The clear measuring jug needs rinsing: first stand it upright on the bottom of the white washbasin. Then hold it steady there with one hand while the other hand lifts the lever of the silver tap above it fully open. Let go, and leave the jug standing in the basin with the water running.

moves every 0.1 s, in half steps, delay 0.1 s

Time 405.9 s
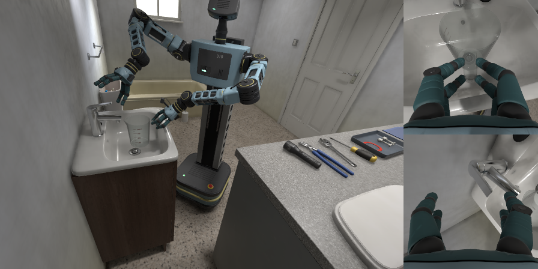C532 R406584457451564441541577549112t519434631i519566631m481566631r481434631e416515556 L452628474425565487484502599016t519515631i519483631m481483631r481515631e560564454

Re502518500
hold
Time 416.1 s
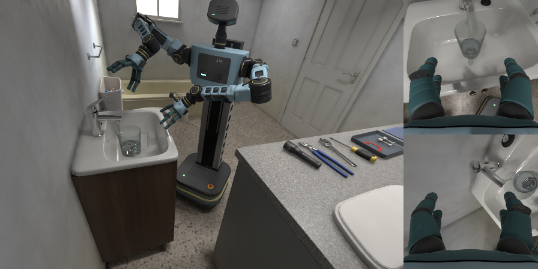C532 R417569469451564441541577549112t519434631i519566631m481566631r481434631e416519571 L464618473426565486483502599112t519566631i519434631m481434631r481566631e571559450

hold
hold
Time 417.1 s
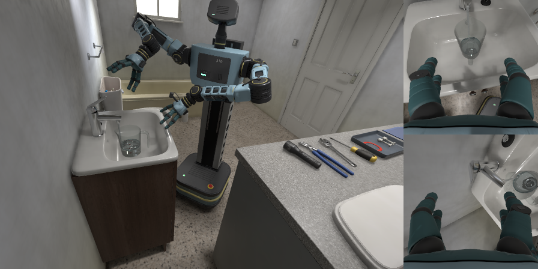C532 R417569469451564441541577549112t519434631i519566631m481566631r481434631e416519571 L464618473426565486483502599112t519566631i519434631m481434631r481566631e571559450

hold
hold
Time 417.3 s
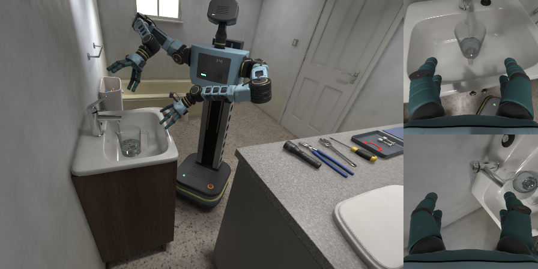C532 R417569469451564441541577549112t519434631i519566631m481566631r481434631e416519571 L464618473426565486483502599112t519566631i519434631m481434631r481566631e571559450

done
